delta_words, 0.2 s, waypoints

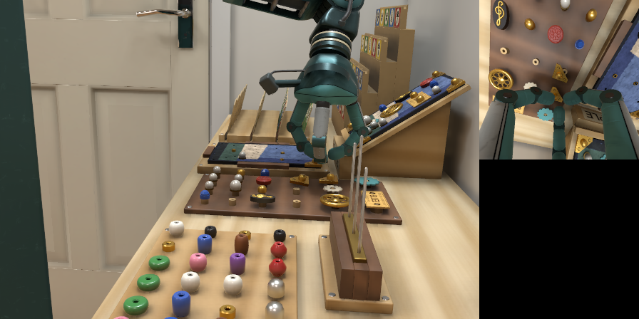R 131 212 753, 0 100 0, 28 0 96, 17, tips 0 -17 137, 14 8 136, -14 8 136. Base. Camera 248, 0 27 96, 100 -2 0

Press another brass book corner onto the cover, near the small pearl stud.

R right 13 down 7 near 6 cw 5 close 1t500500500i500500500m500501500 B500500500
